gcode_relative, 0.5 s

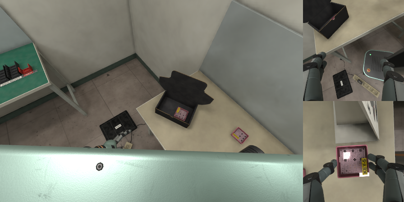R 102 -396 909, -25 -20 -95, -62 78 0, 72, tips 0 -47 146, 12 42 147, -12 43 147. L 215 121 937, 30 -58 -76, -95 -17 -25, 126, tips 0 75 145, 12 -74 147, -12 -74 146. Base. Head 2 62. Camera 114 1 1629, 47 2 -88, 3 -100 0

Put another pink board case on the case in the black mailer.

T1 G91 G1 X48.8 Y28.6 Z14.1 A0.1 B-0.2 C-21.6 S57.9
T2 G91 G1 X0.1 Y0.1 Z-0.1
